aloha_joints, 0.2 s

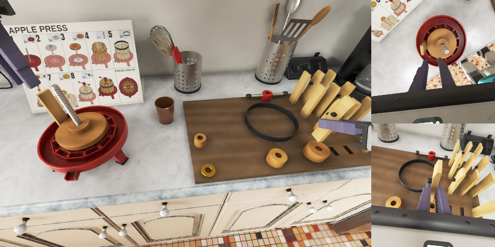R joints -6 44 28 136 53 -81 10, 464 -368 131, 78 11 -61, 14 -99 0, 11. L joints 133 53 -114 87 -66 102 12, 461 341 259, 1 0 -100, -33 -94 0, 27. Torso joints 384. Base. Head 1 46. Camera 150 1 456, 69 1 -72, 1 -100 0
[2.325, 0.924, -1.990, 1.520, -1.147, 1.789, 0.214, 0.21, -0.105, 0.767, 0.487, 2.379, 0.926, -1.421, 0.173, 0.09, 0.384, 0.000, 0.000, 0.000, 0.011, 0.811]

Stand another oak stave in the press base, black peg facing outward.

[2.409, 0.986, -1.980, 1.765, -1.075, 1.790, 0.524, 0.21, 0.071, 0.788, 0.233, 2.394, 0.834, -1.444, 0.288, 0.00, 0.385, 0.000, 0.000, 0.000, 0.010, 0.809]
